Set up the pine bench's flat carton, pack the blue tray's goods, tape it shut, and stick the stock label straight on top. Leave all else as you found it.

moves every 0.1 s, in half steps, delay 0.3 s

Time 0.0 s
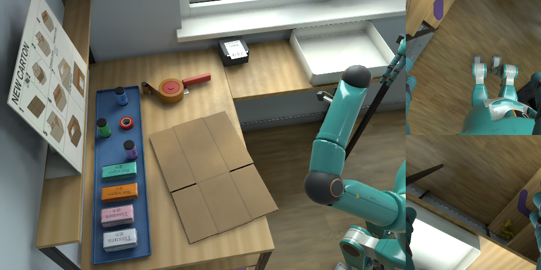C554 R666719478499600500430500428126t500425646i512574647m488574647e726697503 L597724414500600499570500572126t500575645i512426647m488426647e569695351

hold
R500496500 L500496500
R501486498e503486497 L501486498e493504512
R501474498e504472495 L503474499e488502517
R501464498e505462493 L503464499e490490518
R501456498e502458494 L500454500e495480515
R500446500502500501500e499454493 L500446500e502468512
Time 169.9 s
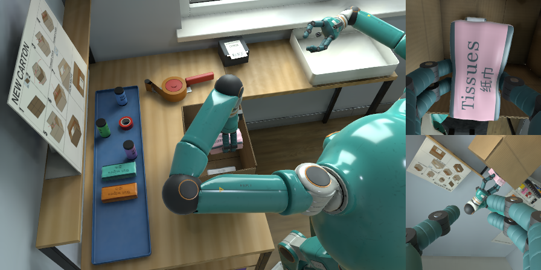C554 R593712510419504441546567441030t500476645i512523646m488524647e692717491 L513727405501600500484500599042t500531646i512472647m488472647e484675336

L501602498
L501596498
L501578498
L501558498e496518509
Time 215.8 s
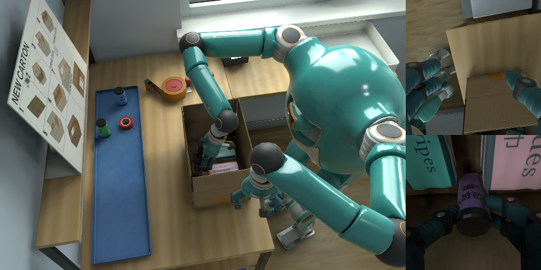C554 R490766412462592494514500401024t500479646i512520647m488520647e486694483 L530717349500600499400500506073t500546646i512456646m488456647e591673308

hold
hold
hold
hold
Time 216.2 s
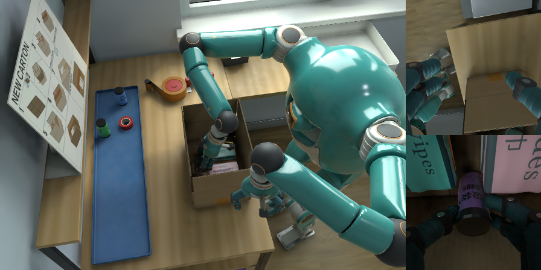C554 R490766412462592494514500401024t500479646i512520647m488520647e486694483 L530717349500600499400500506073t500546646i512456646m488456647e591673308

hold
hold
hold
hold
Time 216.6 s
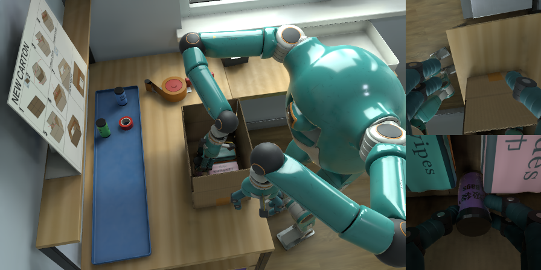C554 R490766412462592494514500401024t500479646i512520647m488520647e486694483 L530717349500600499400500506073t500546646i512456646m488456647e591673308

hold
Rt500498500i500502500m500502500
Rt500491500i500509500m500509500
Rt500486500i500514500m500514500
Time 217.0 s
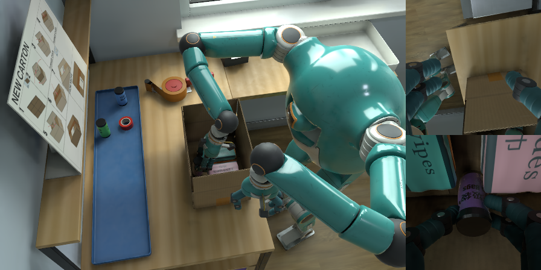C554 R490766412462592494514500401024t500479646i512520647m488520647e486694483 L530717349500600499400500506073t500546646i512456646m488456647e591673308

Rt500487500i500513500m500513500
hold
hold
hold
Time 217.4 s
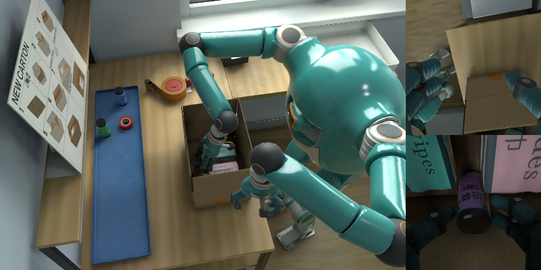C554 R490766412462592494514500401048t500467646i512532647m488531647e486694483 L530717349500600499400500506073t500546646i512456646m488456647e591673308

hold
hold
hold
hold
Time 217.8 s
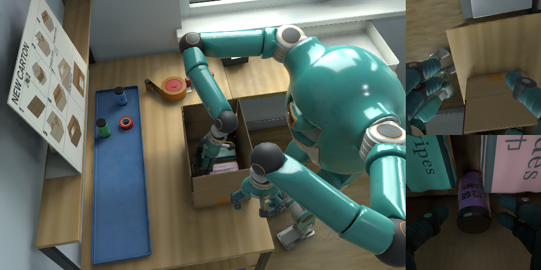C554 R490766412462592494514500401055t500463646i512535647m488535647e486694483 L530717349500600499400500506073t500546646i512456646m488456647e591673308

R500496500
R500466500
R500432500
R502414501
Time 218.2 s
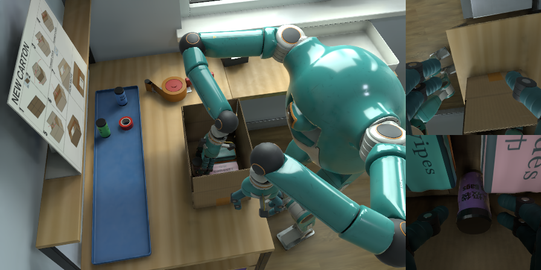C554 R490766412462592494514500401055t500463646i512535647m488535647e486694483 L530717349500600499400500506073t500546646i512456646m488456647e591673308

R504412500
R504412500
R503412499e510448502
R502412501e513448501
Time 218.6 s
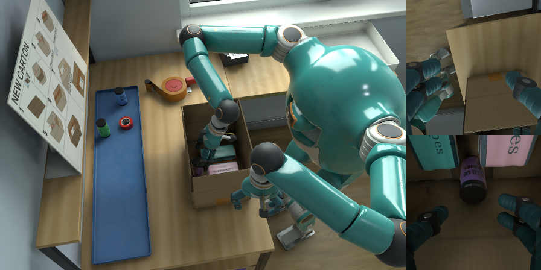C554 R490749412462592494514500401055t500463646i512535647m488535647e487685485 L530717349500600499400500506073t500546646i512456646m488456647e591673308

R504412502e513454501
R504410500500502500500e512454503
R504418500e513460501
R502446501e509474500
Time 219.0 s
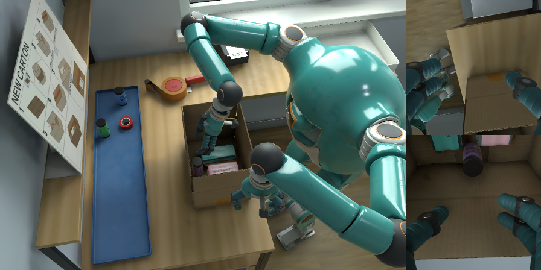C554 R491732412462592494514500401055t500463646i512535647m488535647e488677486 L530717349500600499400500506073t500546646i512456646m488456647e591673308

R500482500e504488502
hold
hold
R459502489499500502500
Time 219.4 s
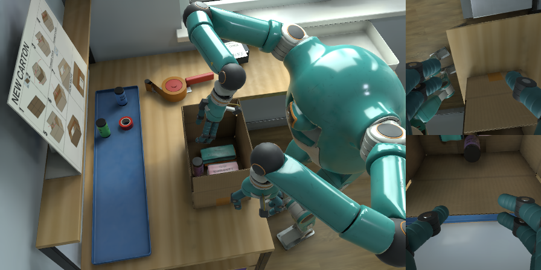C554 R492718413462592495514500401055t500463646i512535647m488535647e491668487 L530717349500600499400501506073t500546646i512456646m488456647e591673308

R419504480500500504500
R403510486500502504500
R404516500
R408520521
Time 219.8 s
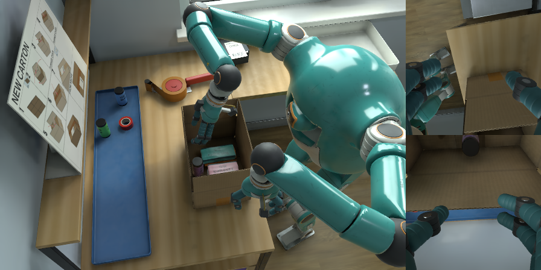C554 R486718411461592494514500401055t500463646i512535647m488535647e491669487 L530717349500600499400500506073t500546646i512456646m488456647e591673308

R417524540498500504500
R422528553e499516552
R426530559499502502500e502512551
R428530560
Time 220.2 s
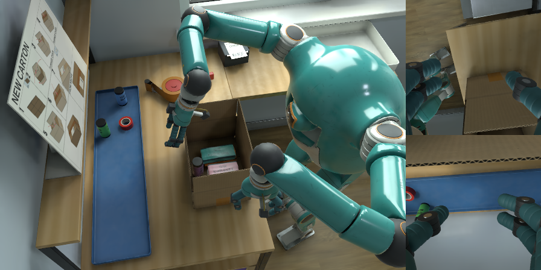C554 R466721413460591495513500401055t500463646i512535647m488535647e489673489 L530717349500600499400500506073t500546646i512456646m488456647e591673308

R428530560
R429528558
R429530558500502500500
R428530560
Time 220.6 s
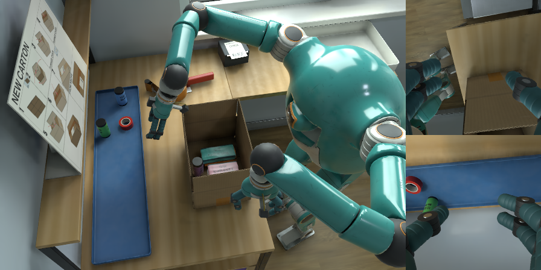C554 R447728427459591495512500401055t500463646i512535647m488535647e489678503 L530717349500600499400500506073t500546646i512456646m488456647e591673308

R428530560
R428530560499502502500e504512521
R428528560
R428528560
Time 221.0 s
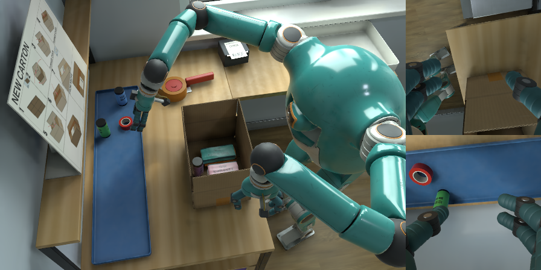C554 R432735441459591495511500401055t500463646i512535647m488535647e490683510 L530717349500600499400500506073t500546646i512456646m488456647e591673308

R429530558
R427530558
R432528556499502502500
R458518536
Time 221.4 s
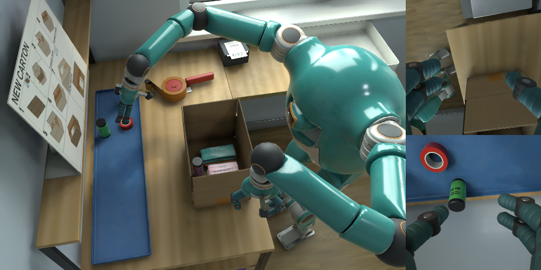C554 R418741452459591496510500401055t500463646i512535647m488535647e490685512 L530717349500600499400500506073t500546646i512456646m488456647e591673308

hold
hold
hold
R481532494502500501500
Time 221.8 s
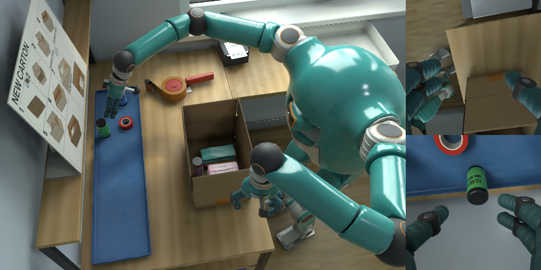C554 R406746462458591495509499400055t500463646i512535647m488535647e490690511 L530717349500600499400500506073t500546646i512456646m488456647e591673308

R461566490
R458578486e485540443
R463568490
R470554494501500503500
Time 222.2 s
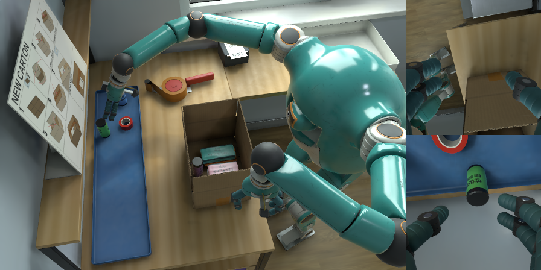C554 R402753461458591496510500400055t500463646i512535647m488535647e488694505 L530717349500600499400500506073t500546646i512456646m488456647e591673308

R477546497
R487526499
hold
R500500500
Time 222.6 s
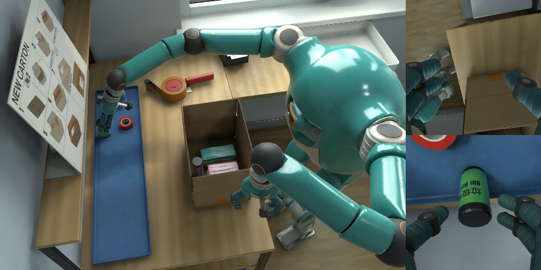C554 R396765459458591497510501400055t500463646i512535647m488535647e486702495 L530717349500600499400500506073t500546646i512456646m488456647e591673308

hold
Rt500505500i500495500m500496500
Rt500513500i500488500m500488500
Ri500488500m500488500
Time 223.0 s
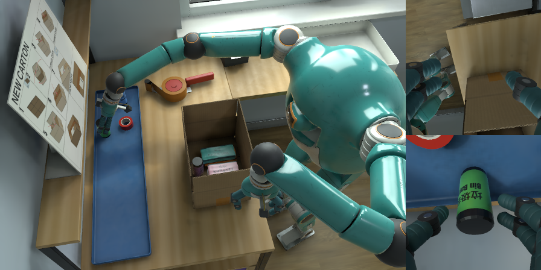C554 R395767459458590497510501400055t500463646i512535647m488535647e486703494 L530717349500600499400500506073t500546646i512456646m488456647e591673308

Rt500504499i500497499m500497499
Rt500507498i500494499m500494499
Rt500503499i500498499m500498499
Rt500506499i500495499m500495499
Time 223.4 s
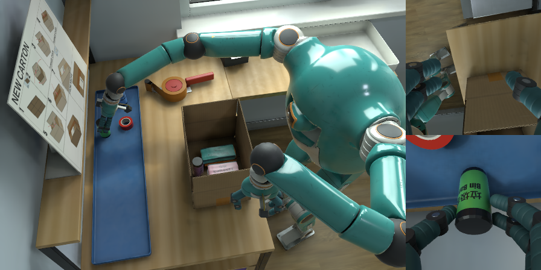C554 R395767459458590497510501400034t500474646i512525647m488526647e486703494 L530717349500600499400500506073t500546646i512456646m488456647e591673308

Rt500507498i500494499m500494499
Rt500508498i500494499m500494499
Rt500507498i500494499m500494499
hold
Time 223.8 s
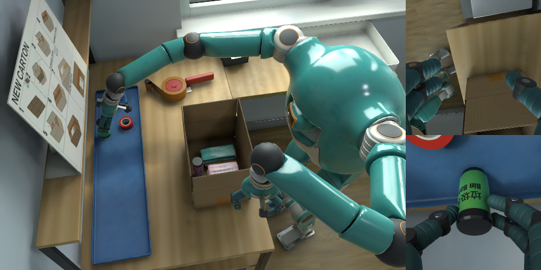C554 R395767459458591497510501400027t500478645i512522646m488523646e486703494 L530717349500600499400500506073t500546646i512456646m488456647e591673308

Rt500503500i500497500m500497500
Rt500501500i500499500m500499500
hold
Rt500501500m500499500
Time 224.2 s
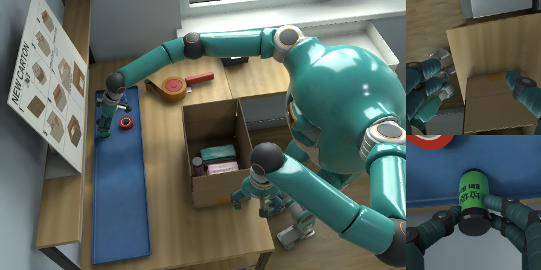C554 R395767459458591497509501400021t500482644i512519646m488520646e486703494 L530717349500600499400500506073t500546646i512456646m488456647e591673308

Ri500499500
R503492499t500500501m500499500
R511456496m500499500
R524420489t500501500i500499500
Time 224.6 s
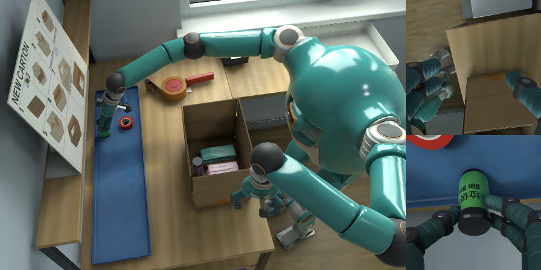C554 R395767459458591497510501400023t500480645i512520646m488521646e486703494 L530717349500600499400500506073t500546646i512456646m488456647e591673308

R546416470m500499500
R563432451e507450529
R571444442501498498500e505456518
R572446440e505464509
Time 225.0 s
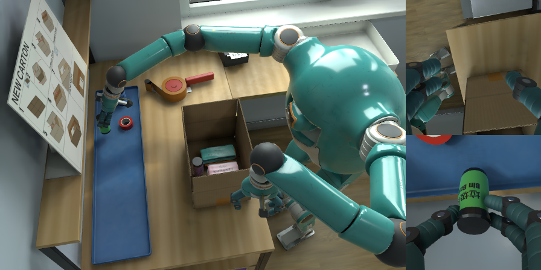C554 R401753456457590496510501400025t500479646i512520647m488521647e487695500 L530717349500600499400500506073t500546646i512456646m488456647e591673308

R572448440e506468502
R570444439e503468493
R572444440499498497500e502466486
R573446438
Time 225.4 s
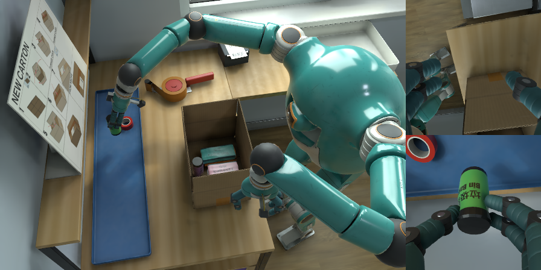C554 R414743444457590496510501401025t500479646i512521647m488521647e488688503 L530717349500600499400500506073t500546646i512456646m488456647e591673308

R570444439
R570448439
R573446438501498498500
R572446440
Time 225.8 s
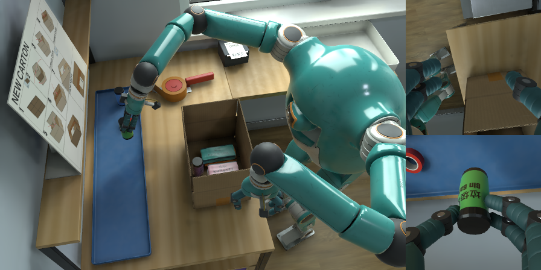C554 R430730431458591495511500401025t500479646i512521647m488521647e489681501 L530717349500600499400500506073t500546646i512456646m488456647e591673308

R570444439
R570446439e506466450
R576448441500498500500e512462448
R579454445e513466451
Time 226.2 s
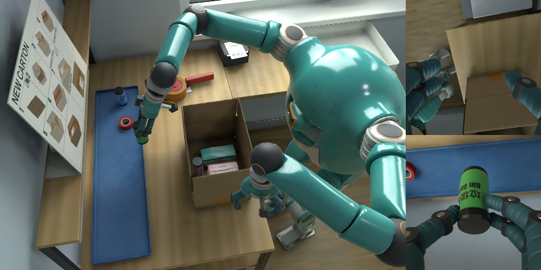C554 R447717416458591495512500401025t500479646i512521647m488521647e489674491 L530717349500600499400501506073t500546646i512456646m488456647e591673308

R586462452
R596474461
R601486468
R603490473501498498500
